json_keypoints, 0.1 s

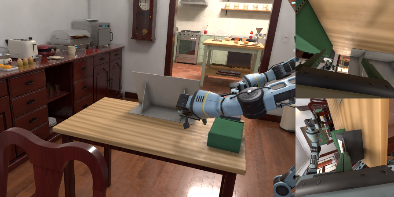R 414 -253 87, 0 94 -33, 0 -33 -94, 0. L 586 80 93, -14 -75 -65, 98 -18 0, 110. Base. Camera 384 1361 619, 33 -89 -32, -93 -36 5
{"right": {"points": [414.1, -365.8, 126.9, 414.1, -249.3, 96.5, 414.1, -256.0, 77.5]}, "left": {"points": [602.2, 169.7, 171.3, 649.7, 68.5, 93.1, 521.9, 91.5, 93.5]}, "base": [0.0, 0.0, 0.000]}

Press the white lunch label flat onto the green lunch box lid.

{"right": {"points": [413.4, -369.4, 131.7, 413.5, -253.2, 99.9, 413.4, -260.4, 80.4]}, "left": {"points": [603.2, 169.0, 170.7, 650.6, 67.8, 92.4, 522.8, 90.8, 92.9]}, "base": [0.1, 0.0, 0.000]}
